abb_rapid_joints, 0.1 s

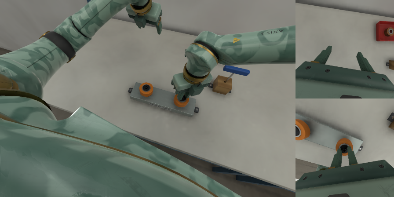R joints 110 3 -118 100 -101 72 -154, 399 22 926, 0 0 -100, 70 -71 0, 19. L joints 60 40 -39 106 87 -123 -96, 574 263 1023, 48 3 -88, 4 -100 -1, 79. Torso joints 331. Base. Camera 126 31 1347, 41 22 -88, 47 -88 0
T_ROB_R: MoveAbsJ [110.5,3.1,-118.1,99.9,-100.6,72.3,-153.6], vmax, fine, tool0;
T_ROB_R: g_MoveTo 19.0;
T_ROB_L: MoveAbsJ [59.7,39.7,-38.6,106.0,87.1,-123.2,-95.6], vmax, fine, tool0;
T_ROB_L: g_MoveTo 79.3;
Set_torso [330.6];
Set_base [0.0,0.0,0.0];

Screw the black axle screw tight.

T_ROB_R: MoveAbsJ [110.5,3.2,-118.0,100.0,-100.6,72.3,-153.3], vmax, fine, tool0;
T_ROB_R: g_MoveTo 0.0;
Set_base [0.0,0.1,0.0];
